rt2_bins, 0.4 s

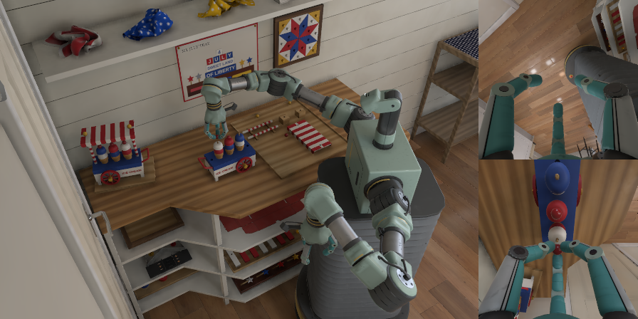R 610 -311 218, 0 0 -100, 5 100 0, 12, tips 0 -15 146, 11 6 146, -14 6 145. L 304 337 278, 0 0 -100, 42 -91 0, 60, tips 0 38 147, 33 -18 146, -33 -19 147. Base. Camera 496 1109 1395, 1 -73 -68, -100 2 -4

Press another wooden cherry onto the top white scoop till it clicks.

0 128 127 128 128 128 128 255 128 128 128 128 128 128 128 128 128 128 128 128 128 128 128 148 128 128 128 128 128 128 128 128 128 128 128 128
